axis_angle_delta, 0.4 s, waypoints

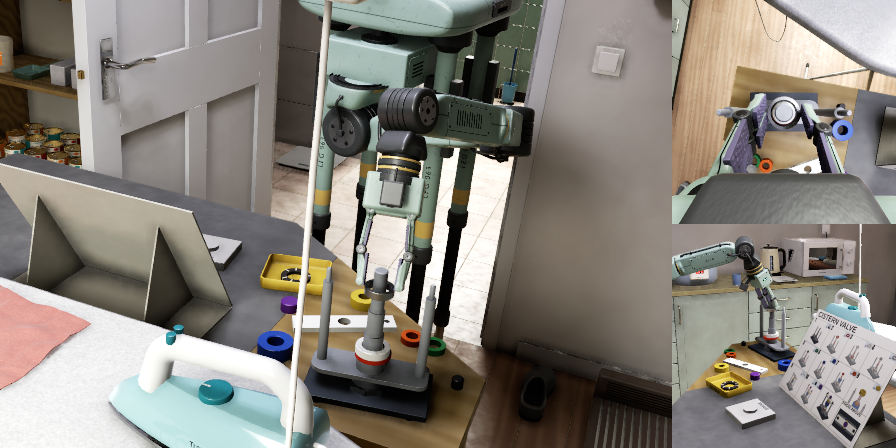R 742 326 202, 45 15 -88, 32 -95 0, 44. Camera 1670 732 760, -80 -42 -43, -50 86 8

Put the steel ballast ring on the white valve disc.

position: -0.1 0.0 -7.0; rotation: -0.40 0.92 0.05 0.3; gripper: 3.4
